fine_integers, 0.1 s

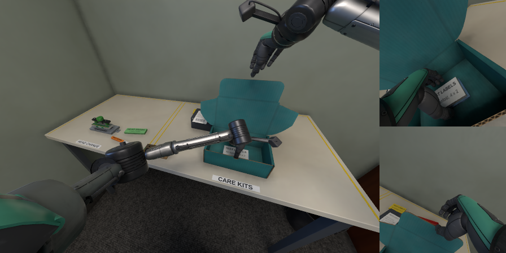R 649 -26 1168, 34 18 -92, 94 -2 34, 26, tips 15 26 124, 21 67 126, 4 68 125, -13 68 122, -28 70 109. L 563 -26 848, 2 0 -100, -100 2 -2, 73, tips 15 -1 125, 21 -89 126, 4 -89 125, -12 -90 122, -28 -99 105. Base. Head 19 30. Camera 150 29 1288, 74 28 -62, 32 -95 -5
64915,-2585,116781,20893,21158,5616,2615,1492,2615,12433,2130,6702,12556,408,6758,12496,-1256,6773,12180,-2772,6965,10878,56333,-2625,84769,-21873,22415,-214,7280,1475,-146,12453,2105,-8918,12562,357,-8933,12542,-1231,-9005,12196,-2800,-9862,10539,0,0,0,3290,5257

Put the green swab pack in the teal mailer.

64908,-2574,116788,20892,21158,5616,2616,1495,2624,12434,2128,6706,12554,435,6685,12488,-1247,6817,12202,-2768,6981,10879,56333,-2616,84775,-21873,22414,-214,7147,1507,-277,12453,2101,-8980,12556,361,-9002,12540,-1227,-9075,12189,-2729,-9412,10804,-1,-4,-1,3288,5257
